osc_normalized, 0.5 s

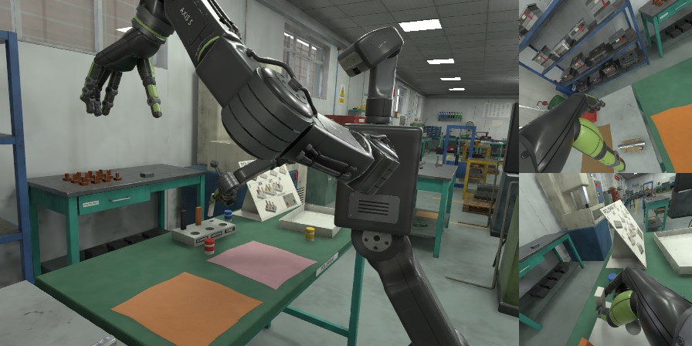R 625 -332 125, 73 -22 -65, -28 -96 1, 8, tips 15 30 124, 15 61 126, 6 44 71, -10 41 62, -22 40 57. L 464 384 477, 0 0 -100, -100 0 0, 96, tips 15 12 123, 21 -106 124, 4 -106 125, -13 -107 122, -28 -104 102. Base. Camera 46 900 472, 30 -94 -16, -95 -31 5

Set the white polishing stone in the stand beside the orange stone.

[0.023, 0.015, -0.061, 0.034, -0.074, -0.054, 1.00, 0.001, 0.016, -0.003, 0.000, 0.000, 0.000, 0.000, 0.000, -0.006, 0.000, 0.000, 0.000, 0.000, 0.000, 0.000, 0.000, 0.000, 0.000, 0.000, 0.000, 0.000, -1.00, 0.000, 0.000, 0.000, 0.000, 0.000, 0.000, 0.000, 0.000, 0.000, 0.000, 0.000, 0.000, 0.000, 0.000, 0.000, 0.000, 0.000, 0.000]
